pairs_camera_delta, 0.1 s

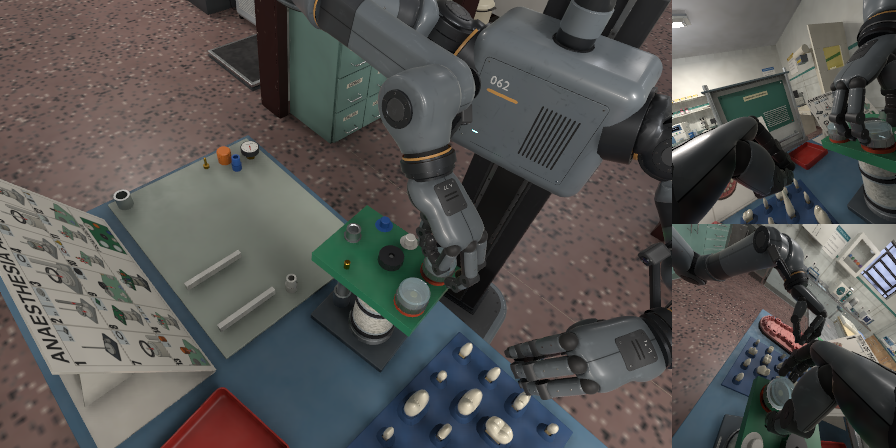R 146 47 594, -8 63 77, 53 69 -50, 52, tips 17 12 124, 27 80 124, 6 82 125, -13 40 66. L 224 162 519, -61 37 70, 74 -4 67, 0, tips 15 -38 123, 24 -49 124, 6 -50 124, -13 -51 121. Base. Camera 723, 7 -63 -77

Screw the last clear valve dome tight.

R: position x=-1 y=+1 z=+0 rotation rx=+2.0 ry=-14.6 rz=-19.0 grip=-1 thumb thumb_x=+0 thumb_y=+0 thumb_z=+0 index index_x=+0 index_y=+0 index_z=+0 middle middle_x=+0 middle_y=-1 middle_z=+0 ring ring_x=+0 ring_y=+0 ring_z=+0 | L: position x=+0 y=+1 z=+0 rotation rx=+0.1 ry=+0.0 rz=+0.0 thumb thumb_x=+0 thumb_y=-3 thumb_z=+0 index index_x=+0 index_y=-3 index_z=+0 middle middle_x=+0 middle_y=+0 middle_z=-1 ring ring_x=-1 ring_y=-1 ring_z=+0 | base forward=+0 left=+0 turn_left=+0.0
